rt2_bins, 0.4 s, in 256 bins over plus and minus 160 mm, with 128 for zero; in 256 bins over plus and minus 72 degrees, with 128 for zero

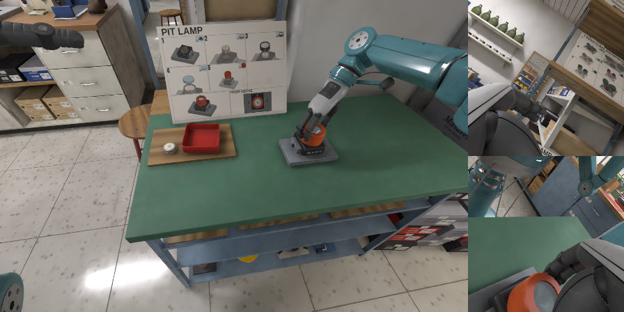R 562 -354 82, 2 0 -100, -32 95 0, 52, tips 16 13 124, 21 81 125, 4 80 125. L 513 103 402, 44 -90 -7, -86 -40 -31, 96, tips 15 12 123, 21 -106 124, 4 -106 125. Base. Camera 201 -21 454, 65 -18 -73, -27 -96 0

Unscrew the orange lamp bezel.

0 128 128 128 128 128 176 152 128 106 132 129 144 130 127 136 130 128 128 128 128 128 128 0 128 128 128 128 128 128 128 128 128 128 128 128
